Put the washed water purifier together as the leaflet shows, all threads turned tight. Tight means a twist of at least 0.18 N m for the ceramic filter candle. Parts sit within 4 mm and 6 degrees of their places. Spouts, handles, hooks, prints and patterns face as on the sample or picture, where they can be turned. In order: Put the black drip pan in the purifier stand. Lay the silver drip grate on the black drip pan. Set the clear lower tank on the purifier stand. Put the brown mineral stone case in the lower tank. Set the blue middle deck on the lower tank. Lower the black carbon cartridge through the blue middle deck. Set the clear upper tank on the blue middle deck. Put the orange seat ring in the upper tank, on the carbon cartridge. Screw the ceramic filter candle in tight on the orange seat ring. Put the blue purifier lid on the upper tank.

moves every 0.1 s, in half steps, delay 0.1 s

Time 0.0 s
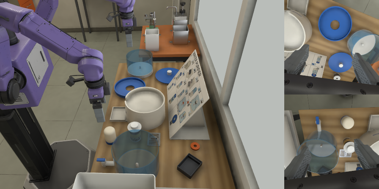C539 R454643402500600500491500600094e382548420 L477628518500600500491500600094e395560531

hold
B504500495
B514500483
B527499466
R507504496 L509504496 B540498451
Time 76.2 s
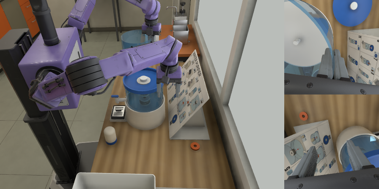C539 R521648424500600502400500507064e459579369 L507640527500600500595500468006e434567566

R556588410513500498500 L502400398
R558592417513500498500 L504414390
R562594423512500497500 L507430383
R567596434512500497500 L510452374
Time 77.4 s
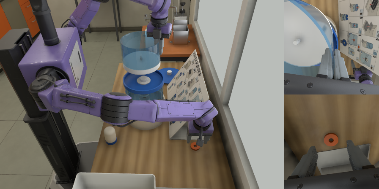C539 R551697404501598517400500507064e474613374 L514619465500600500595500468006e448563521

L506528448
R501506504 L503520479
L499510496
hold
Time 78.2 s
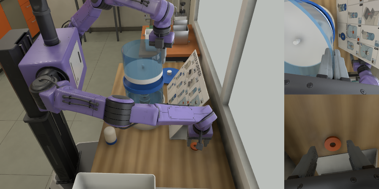C539 R552702405502598517400500507064e475618376 L515623456500600500594500467006e451569510

hold
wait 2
R500514507 L497516502
R499530513 L497534502499500503500
R498544516 L497544502
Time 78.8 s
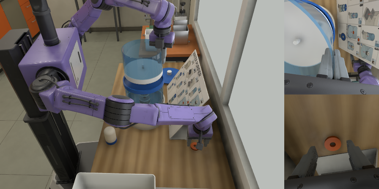C539 R552703406502598517400500507064e475619377 L515624456500600500595500467006e452569511

R499542513 L497544502
R499530506 L496540501
R499514503 L496534501
R498504501 L496522501
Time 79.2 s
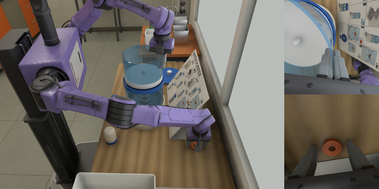C539 R552709408501598517400500507064e476622379 L515631456499600500595500467006e452570512

L498510501
hold
hold
hold
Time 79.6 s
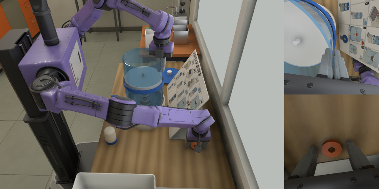C539 R552710408502598517400500507064e476622379 L515634456499600500595501467006e453570512

R500500500500500500460 L498500501500500500540
R500500500500500500460 L498500501500500500540
R500500500500500500460 L498500501500500500540
R500500500500500500490 L500500500500500500511
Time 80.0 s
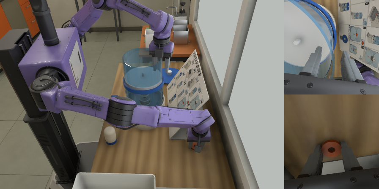C539 R552710408502598517400500507040e476622379 L515634456500600500594500467051e453570512

R500500500500500500490 L500500500
R500500500500500500490
R499484498 L500486500
R498458494 L500460500
R498426487 L500428500
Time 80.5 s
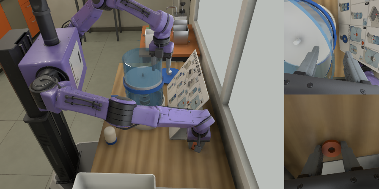C539 R551710408502598517400500507040e476622379 L515634456500600500594500467053e453570512

R497402485 L498400501
R496386483e482442466 L501396509
R495380484e482442469 L507410522
R493374486e479440471 L517438548
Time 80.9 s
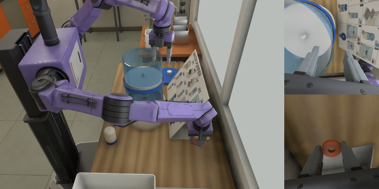C539 R551696406502598517400501507040e474613374 L515620456500600500595500467053e451568510

R492366488e480440477 L531464580
R491358494e479438483 L540488605
R489354498e478438488 L546508625
R486352504e480440494 L547524630
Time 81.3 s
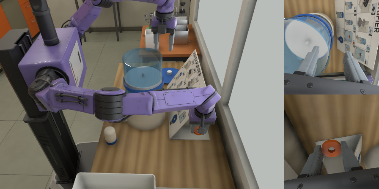C539 R550674403502598517400501507040e470603369 L519612467500600500595500467053e451567515

R483354507 L546536632
R479354512 L543548627
R474354515 L537558626
R468356521 L528574618e507518579
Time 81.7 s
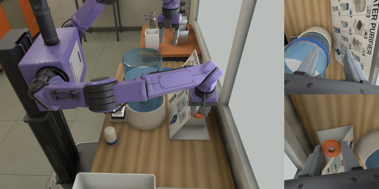C539 R548650404502598517400501507040e466593369 L527617488499600500595500467053e453568528

R460358524 L516588609e503520582
R449366529501496502500 L505600599
R434374531501494502500 L497606593
R418396532501490502500e455456482 L493606595
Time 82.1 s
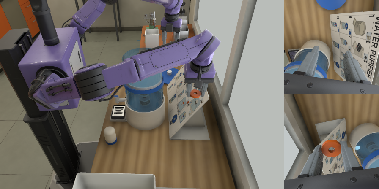C539 R542626407502598517400501507040e462583370 L530631507499600500594501467053e454571541

R402424533500490500500e449466466 L494604597
R389456539500488500500 L503598603
R380482550499488503500 L510594606
R380496569499488503500 L516590609
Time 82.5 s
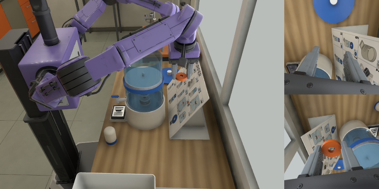C539 R527612413502598517400501501040e453576365 L530648523499600500594500467053e453576553

R389500590499488503500 L521594608
R407496609501488502500e487476513 L524598602
R427490625501488502500e505470537 L523608593
R442494634501488502500e519470554 L522618577
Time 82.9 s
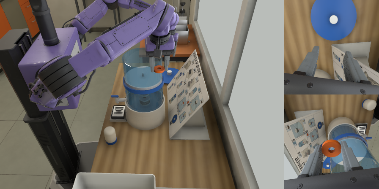C539 R507610428500599517400501493040e447572363 L533666543499600500594501467053e456587561

R452506634501488502500 L517628558
R456530627501488502500 L512622540
R458556618503488501500 L506608520
R463580601503490501500 L503578508
